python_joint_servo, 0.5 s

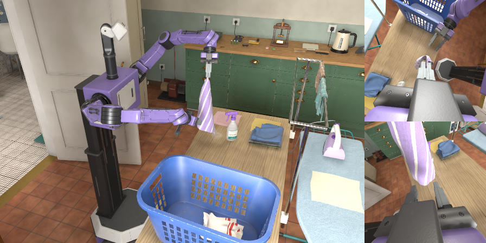R joints 119 38 55 101 -13 -30 -51, 550 -1 1144, 20 81 -56, 97 -26 -2, 44. L joints 144 29 47 68 10 -95 -26, 571 144 1358, 12 -53 -84, -98 -21 -1, 2. Torso joints 841. Base. Camera 962 -1373 2032, -29 80 -53, 94 33 -1
right.servo_j([2.076, 0.665, 0.962, 1.762, -0.223, -0.517, -0.896])
right.gripper.move(0.044)
left.servo_j([2.518, 0.514, 0.818, 1.188, 0.174, -1.657, -0.448])
left.gripper.move(0.002)
torso.move(0.841)
base.move(0.000, 0.000, 0.000)

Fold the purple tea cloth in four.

right.servo_j([1.973, 0.738, 1.036, 1.788, -0.222, -0.510, -1.020])
right.gripper.move(0.047)
left.servo_j([2.490, 0.432, 0.835, 0.983, 0.284, -1.892, -0.387])
left.gripper.move(0.000)
